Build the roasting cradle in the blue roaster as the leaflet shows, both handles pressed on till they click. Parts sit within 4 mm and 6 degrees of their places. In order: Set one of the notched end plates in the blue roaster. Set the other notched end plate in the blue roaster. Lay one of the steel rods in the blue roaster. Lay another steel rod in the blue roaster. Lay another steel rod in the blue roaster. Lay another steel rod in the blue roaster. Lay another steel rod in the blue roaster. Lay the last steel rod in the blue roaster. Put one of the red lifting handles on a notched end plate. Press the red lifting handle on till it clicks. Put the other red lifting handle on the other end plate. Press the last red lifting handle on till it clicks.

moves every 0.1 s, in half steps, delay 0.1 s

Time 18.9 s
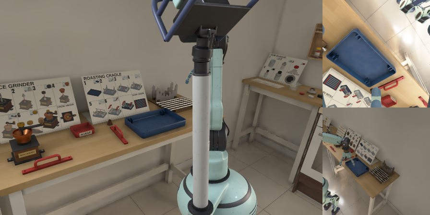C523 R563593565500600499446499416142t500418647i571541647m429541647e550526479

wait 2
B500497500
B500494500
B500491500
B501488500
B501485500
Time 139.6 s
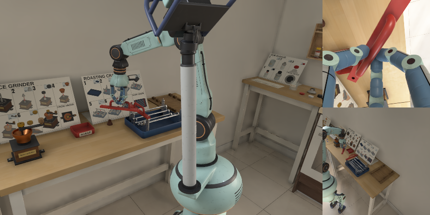C523 R457615536500600500486499401006t500481647i506504646m495503647e531527500

R578486575501524498500
R578488575501526498500
R581488578501526498500
R580490576501526498500
R579492577503526499500
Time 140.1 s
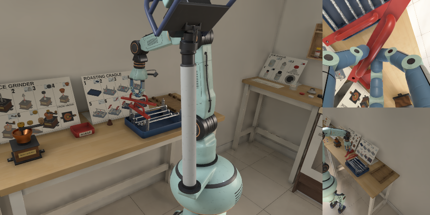C523 R479612557499600499463499407006t500481647i506504646m495503647e539526498

R579494577503526497500
R581498578502526496500
R581500578501526498500
R581504578501524498500
R580506576501524498500
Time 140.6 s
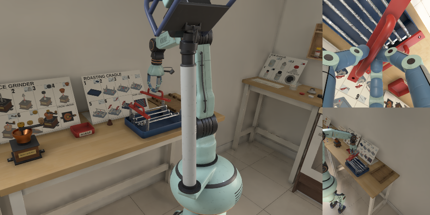C523 R501611577499600500441499419006t500481647i506504646m495503647e539526501

R580512576503526499500
R581518578503526499500
R576528574501524498500
R569540566501522498500
R550548549502516496500
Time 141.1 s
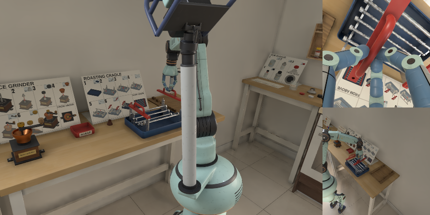C523 R522617597499600500424499435006t500481647i506504646m495503647e538529514

R527546528503508497500
R510528511503504499500
R503510503
hold
hold
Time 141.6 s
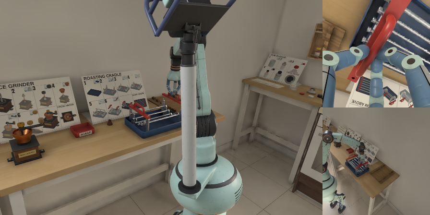C523 R527625602500600501420500440006t500481647i506504646m495503647e538531521

R497506501502500496500
R494512499505500494500
R491514500506502492500
R491512500505502494500
R494516499504502495500
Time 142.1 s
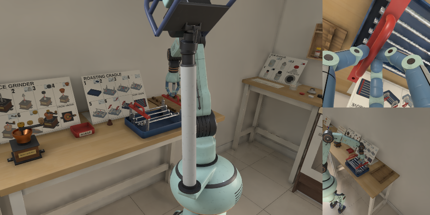C523 R526627603505600504420506440006t500481647i506504646m495503647e537531521

R496518498
R498520499501500498500
R500522500501500498500
R500514500
R500504500
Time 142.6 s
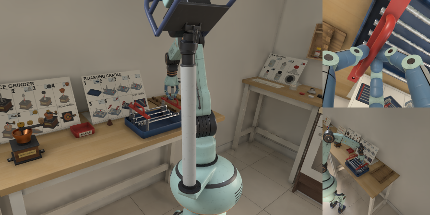C523 R525633602507600505420509441006t500481647i506504646m495503647e536532522

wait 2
Rt500506498i493496496m507496496
Rt500499500i499500500m501500500
Rt500498500i502501500m498501500
R500502500t500496500i504502500m497502500
Rt500493499i510506499m489506499
Ri510506500m488506500
Rt500499500m490505500
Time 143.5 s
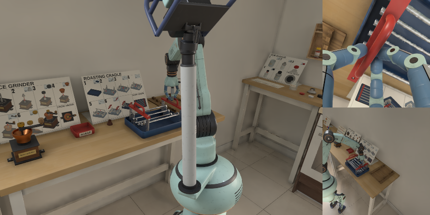C523 R525633602507600505420509441015t500476647i510506646m491506647e536532522

Rt500505500
R500492500
R502476501497500503500t500504500
R505470502495498506500
R508474506492498512500
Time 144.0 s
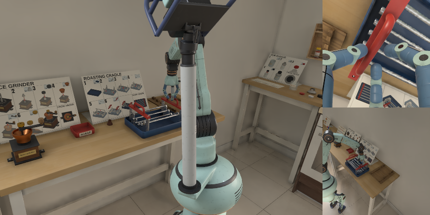C523 R525630602506600504420508441027t500478646i518511646m482511647e536532522

R508482506493498510500
hold
R502500501499500502500
hold
hold
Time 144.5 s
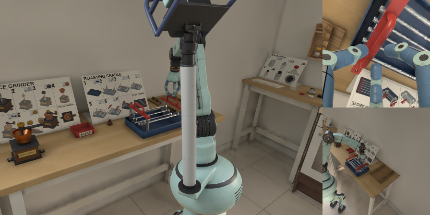C523 R527627603500600500420500440027t500479646i518511646m482511647e538532523

Rt500505500i496498500m504497500
hold
Rt500505500i496498500m505497500
Rt500505500i496497500m505498500
Rt500505500i496498500m505498500
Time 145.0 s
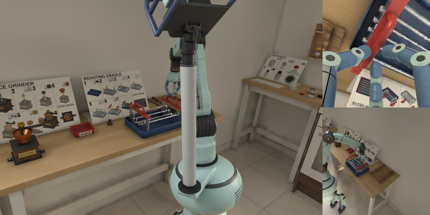C523 R527627603500600500420500440018t500483646i515509646m485508647e538532523

Rt500505500i496497500m505497500
Rt500505500i496498500m505497500
Rt500505500i496497500m505497500
Rt500505500i496498500m505497500
Rt500505500i495497500m505497500
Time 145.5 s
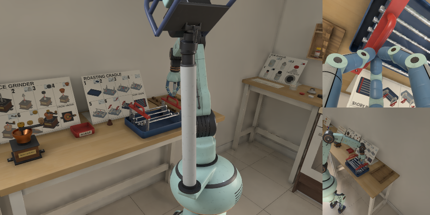C523 R527627603500600500420500440004t500491647i510506647m492505647e538532523

R500506500t500504500i495497500m504498499
R500516500498500499500t500503498i497498498m505497497
R500520500t500506497i494496496m508495495
R500520500i494497496m507496496
R500526500
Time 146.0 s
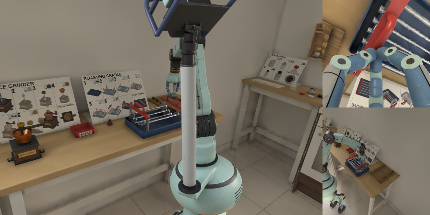C523 R527628604500600500420500440000t500492647i507503647m494503647e538532524

R501532498
R503532499t500518490i480490487m521489487
Rt500514493i485493492m516492492
Rt500509496i491496496m511495496
Rm510495496
hold
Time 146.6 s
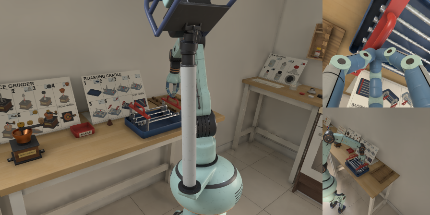C523 R526629604500600502420501440000t500492648i506503646m494502646e537532524

R503522499t500507497i494498497m508497497
R503504499t500499498i502502499m500502499
R503494499t500490499i510506500m490507500
R501494498t500487499i512507500m487508500
R499500497i510506501
R495510498t500494500
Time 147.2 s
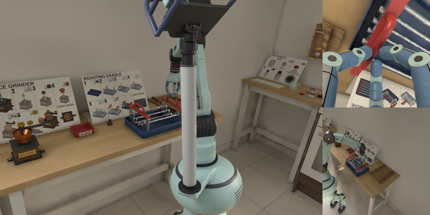C523 R527628603500600500420500440018t500482646i515508646m486508646e538532524

R495518498
R496522498
R500516500
R500508500
hold
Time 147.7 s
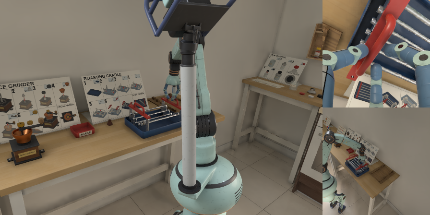C523 R526632603500600500420500440027t500479646i518510647m481511647e537533525

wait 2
Rt500505500i496498500m504497500
hold
Rt500505500i496498500m504498500
Rt500498500i495498500m505498500
Ri495497500m501500500
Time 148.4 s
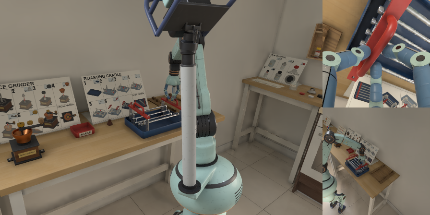C523 R526632603500600500420500440019t500483647i515509647m484509647e537533525

hold
Ri495497500
Ri495497500
Ri495497500
Ri495496499
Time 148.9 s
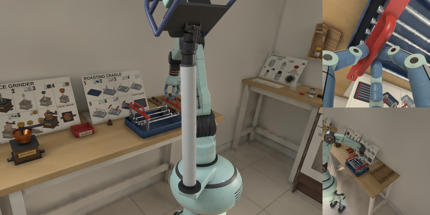C523 R526632603500600500420500440016t500479647i509506647m485509647e537533525

Rt500503499i496497497m504497498
Rt500508497i492494494m509494495
Rt500512495i488492491m514492493
Ri488492492m511494494
R500498500t500511495i489491492m509495495
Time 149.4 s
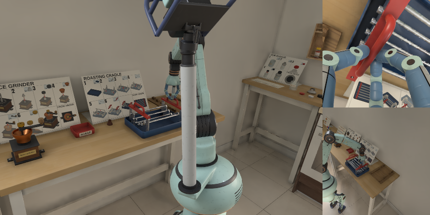C523 R526632603500600500420500440008t500481646i505505646m491505644e537533525

R500494500
R500492500
hold
hold
hold
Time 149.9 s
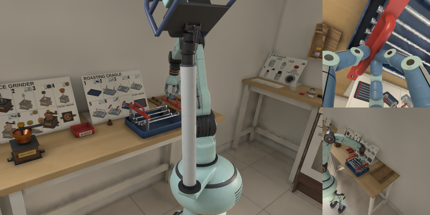C523 R526632603500600500420500440006t500482646i504504645m492504644e537533525

hold
Rt500508496i492493494m506497496
Rt500501498i503500498m497502500
Rt500493500i516507501m487508502
Rt500490501i520510502m484509503
Rt500489502i520510503
Rt500495501i511506501
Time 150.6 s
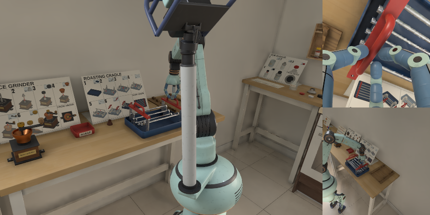C523 R526631603500600500420500440023t500477646i514509645m483510645e537532524

Ri504502500
hold
R500490500
R500474500
R501456498
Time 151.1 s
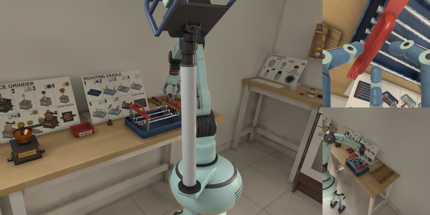C523 R526630603500600500420500440040t500472647i525514647m476513646e537532524

R501442494
R503434484
R505426469
R510432454
R511444441
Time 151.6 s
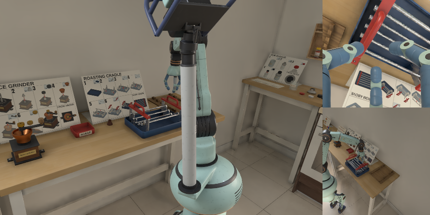C523 R526614599500600500420500440040t500472647i525514647m476513646e539529516

R511458441
R509474451
R505488469
R501496487
hold
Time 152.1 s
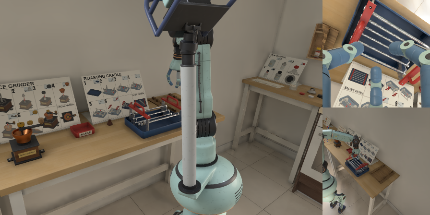C523 R529604586500600500420500440040t500472647i525514647m476513646e541526501

hold
hold
hold
hold
hold
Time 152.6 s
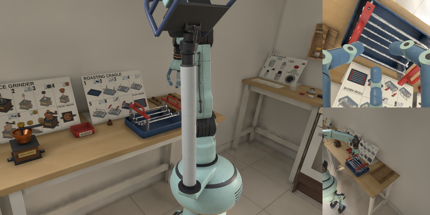C523 R529604586500600500420500440040t500472647i525514647m476513646e541526501

hold
hold
hold
hold
hold
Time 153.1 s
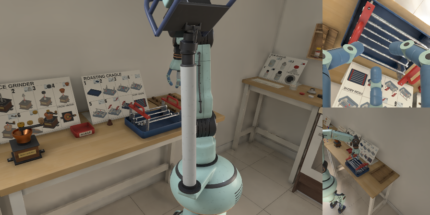C523 R529604586500600500420500440040t500472647i525514647m476513646e541526501

done
